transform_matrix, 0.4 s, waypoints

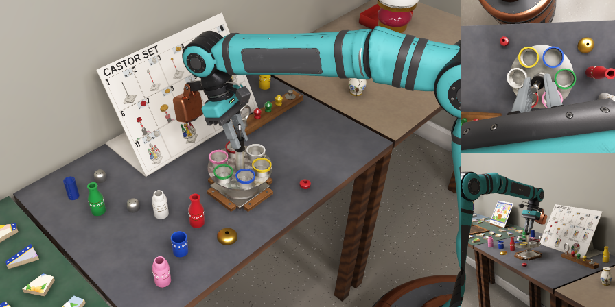R 555 388 160, -33 -19 -93, -50 86 0, 21. Camera -358 830 1009, 68 -31 -66, -43 -90 -2
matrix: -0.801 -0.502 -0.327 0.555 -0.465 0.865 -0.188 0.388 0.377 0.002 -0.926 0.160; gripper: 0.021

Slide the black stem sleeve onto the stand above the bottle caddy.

matrix: -0.804 -0.502 -0.320 0.554 -0.464 0.865 -0.192 0.387 0.373 -0.006 -0.928 0.159; gripper: 0.036
